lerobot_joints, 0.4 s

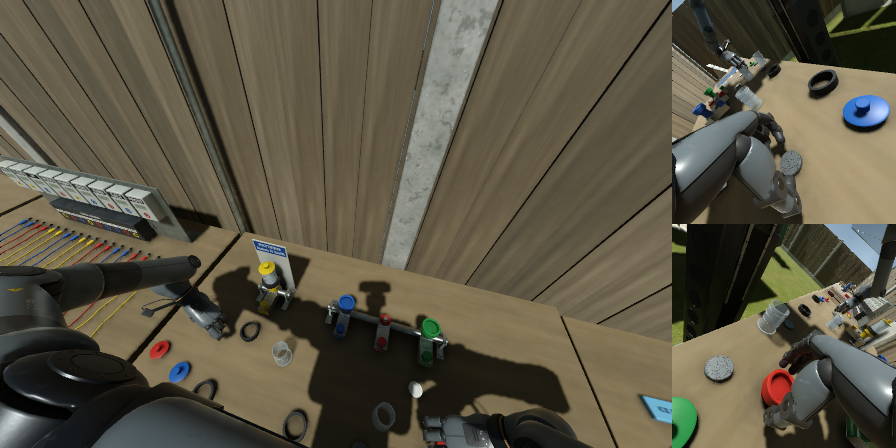R joints 17 83 -77 128 84 -27 -71, 230 -220 43, 1 0 -100, -19 98 0, 62, tips 17 7 124, 27 86 125, 6 87 125, -16 86 121. L joints 19 78 -64 72 135 -63 -132, 302 492 20, -1 -2 -100, 18 98 -2, 30, tips 18 -14 108, 27 -78 109, 6 -44 75, -13 -40 67. Torso joints 834. Base. Camera 130 24 774, 70 21 -68, 29 -96 0
{"right_j1.pos": 17.1, "right_j2.pos": 83.3, "right_j3.pos": -77.5, "right_j4.pos": 128.2, "right_j5.pos": 84.5, "right_j6.pos": -26.7, "right_j7.pos": -71.0, "right_grip.pos": 65, "right_thumb_x.pos": 17.3, "right_thumb_y.pos": 7.5, "right_thumb_z.pos": 123.8, "right_index_x.pos": 27.1, "right_index_y.pos": 86.1, "right_index_z.pos": 125.0, "right_middle_x.pos": 5.6, "right_middle_y.pos": 86.6, "right_middle_z.pos": 125.3, "right_ring_x.pos": -16.1, "right_ring_y.pos": 86.0, "right_ring_z.pos": 120.8, "left_j1.pos": 19.1, "left_j2.pos": 78.4, "left_j3.pos": -64.5, "left_j4.pos": 72.1, "left_j5.pos": 135.4, "left_j6.pos": -63.3, "left_j7.pos": -132.4, "left_grip.pos": 31, "left_thumb_x.pos": 17.5, "left_thumb_y.pos": -14.5, "left_thumb_z.pos": 108.2, "left_index_x.pos": 26.8, "left_index_y.pos": -78.0, "left_index_z.pos": 108.9, "left_middle_x.pos": 5.6, "left_middle_y.pos": -43.7, "left_middle_z.pos": 74.7, "left_ring_x.pos": -13.1, "left_ring_y.pos": -40.2, "left_ring_z.pos": 66.7, "t1.pos": 834.1, "forward.pos": 0.0, "left.pos": 0.0, "turn_left.pos": 0.0}

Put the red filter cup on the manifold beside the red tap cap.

{"right_j1.pos": 17.1, "right_j2.pos": 82.9, "right_j3.pos": -77.6, "right_j4.pos": 127.6, "right_j5.pos": 84.5, "right_j6.pos": -26.6, "right_j7.pos": -71.3, "right_grip.pos": 62, "right_thumb_x.pos": 16.8, "right_thumb_y.pos": 10.0, "right_thumb_z.pos": 123.9, "right_index_x.pos": 26.9, "right_index_y.pos": 84.1, "right_index_z.pos": 125.0, "right_middle_x.pos": 5.6, "right_middle_y.pos": 83.5, "right_middle_z.pos": 125.3, "right_ring_x.pos": -15.5, "right_ring_y.pos": 83.1, "right_ring_z.pos": 120.8, "left_j1.pos": 19.1, "left_j2.pos": 78.4, "left_j3.pos": -64.5, "left_j4.pos": 72.2, "left_j5.pos": 135.4, "left_j6.pos": -63.2, "left_j7.pos": -132.4, "left_grip.pos": 31, "left_thumb_x.pos": 17.6, "left_thumb_y.pos": -14.2, "left_thumb_z.pos": 108.2, "left_index_x.pos": 26.5, "left_index_y.pos": -77.5, "left_index_z.pos": 109.1, "left_middle_x.pos": 5.6, "left_middle_y.pos": -43.8, "left_middle_z.pos": 74.8, "left_ring_x.pos": -13.1, "left_ring_y.pos": -40.2, "left_ring_z.pos": 66.8, "t1.pos": 834.1, "forward.pos": 0.1, "left.pos": 0.0, "turn_left.pos": 0.0}
